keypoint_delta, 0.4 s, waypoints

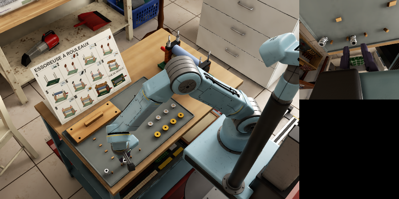R -110 1102 569, 0 100 0, 74 0 67, 27. Base. Camera 1168, 0 78 62, 100 0 0

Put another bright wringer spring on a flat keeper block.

R502534502499499500499500500
